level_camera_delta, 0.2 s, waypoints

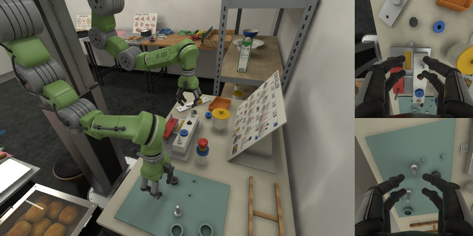R -85 538 324, 0 100 0, 49 0 87, 37, tips 18 -27 147, 18 26 147, -18 26 147, -18 -26 146. L 35 485 739, 1 100 0, 93 -1 -36, 36, tips 18 26 146, 18 -26 147, -18 -26 147, -18 27 147. Camera 633, -3 62 79, 100 5 0

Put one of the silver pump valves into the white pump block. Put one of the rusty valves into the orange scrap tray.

R501502499500500500501t500500500i500500500m500500500r500500500 L488506445500500502501t500500500i500500500m500500500r500500500
